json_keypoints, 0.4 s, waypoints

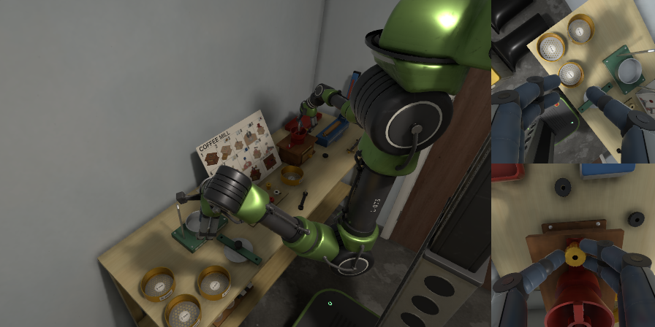R 619 -514 929, 0 0 -100, -100 -2 0, 17, tips 0 -17 144, 12 16 146, -12 17 147. L 401 395 1157, 26 15 -95, 75 -65 10, 30, tips 0 24 146, 12 -23 147, -12 -23 147. Base. Camera -14 707 1765, 51 -59 -62, -76 -65 -1
{"right": {"points": [618.4, -514.0, 1049.2, 637.4, -513.6, 929.2, 600.4, -514.4, 929.1], "thumb": [0.0, -17.4, 144.1], "index": [11.5, 16.0, 145.5], "middle": [-11.5, 17.5, 146.8]}, "left": {"points": [370.1, 377.1, 1271.7, 419.9, 378.5, 1159.7, 382.3, 411.1, 1154.6], "thumb": [0.0, 24.2, 145.6], "index": [11.5, -22.9, 146.7], "middle": [-11.5, -23.0, 146.8]}, "base": [0.0, 0.0, 0.000]}

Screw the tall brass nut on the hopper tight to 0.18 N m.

{"right": {"points": [618.0, -513.0, 1050.2, 643.5, -512.6, 930.3, 593.4, -513.5, 930.1], "thumb": [0.0, -25.1, 144.3], "index": [11.5, 24.1, 145.8], "middle": [-11.5, 25.2, 145.8]}, "left": {"points": [370.0, 377.6, 1271.6, 419.9, 378.8, 1159.6, 382.1, 411.5, 1154.4], "thumb": [0.0, 24.6, 146.0], "index": [11.5, -22.5, 146.4], "middle": [-11.5, -23.1, 146.8]}, "base": [0.0, 0.1, 0.000]}
